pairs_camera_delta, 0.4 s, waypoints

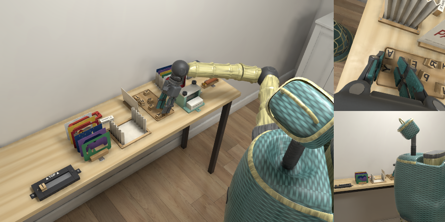R -18 -17 1678, -36 83 43, -63 -55 54, 37. Base. Camera 1179, 6 -73 -68

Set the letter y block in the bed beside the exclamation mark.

position x=-1 y=+9 z=+9 rotation rx=+0.0 ry=+0.0 rz=+0.1 grip=-15 | base forward=+0 left=+0 turn_left=+0.0
